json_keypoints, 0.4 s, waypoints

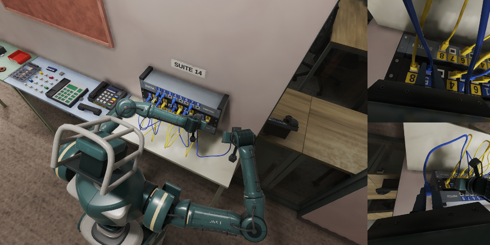R 441 -345 1110, 49 20 -85, -39 92 -1, 14. L 565 -155 974, 71 0 -70, 1 100 0, 14. Base. Camera -128 -345 1929, 54 23 -81, 44 -90 4
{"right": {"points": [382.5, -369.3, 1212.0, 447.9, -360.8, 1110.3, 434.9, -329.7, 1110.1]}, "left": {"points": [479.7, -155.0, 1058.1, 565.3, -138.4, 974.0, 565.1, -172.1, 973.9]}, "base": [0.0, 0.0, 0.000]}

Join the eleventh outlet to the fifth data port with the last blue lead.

{"right": {"points": [386.4, -370.4, 1210.2, 448.6, -355.5, 1108.2, 440.9, -337.0, 1108.2]}, "left": {"points": [479.6, -154.1, 1058.1, 565.3, -130.7, 973.8, 565.0, -179.4, 974.1]}, "base": [0.4, -0.1, 0.000]}
